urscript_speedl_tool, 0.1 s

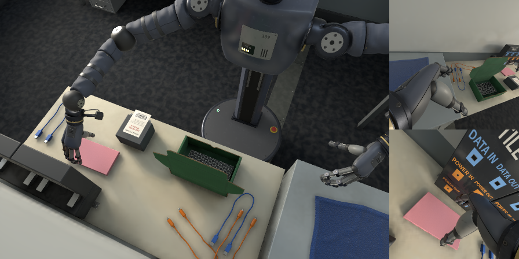R -477 1000 426, 0 100 2, -30 2 -95, 96, tips 16 -14 122, 21 107 123, 4 108 124, -13 109 121, -28 106 101. L 369 781 282, -68 67 30, 40 0 92, 96, tips 15 12 123, 21 -106 124, 4 -106 125, -12 -107 122, -28 -104 102. Base. Camera 1082, -3 89 45, 100 4 0

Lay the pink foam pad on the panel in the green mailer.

speedl(in_tool([-0.011, 0.002, 0.008, 0.00, 0.00, 0.00]), a=5) # right
rq_move(0) # right
set_thumb([0.000, 0.000, 0.000]) # right
set_index([0.000, 0.000, 0.000]) # right
set_middle([0.000, 0.000, 0.000]) # right
set_ring([0.000, 0.000, 0.000]) # right
set_little([0.000, 0.000, 0.000]) # right
speedl(in_tool([0.000, 0.000, 0.000, 0.00, 0.00, 0.00]), a=5) # left
rq_move(0) # left
set_thumb([0.000, 0.000, 0.000]) # left
set_index([0.000, 0.000, 0.000]) # left
set_middle([0.000, 0.000, 0.000]) # left
set_ring([0.000, 0.000, 0.000]) # left
set_little([0.000, 0.000, 0.000]) # left
set_base([0.000, 0.000, 0.00])
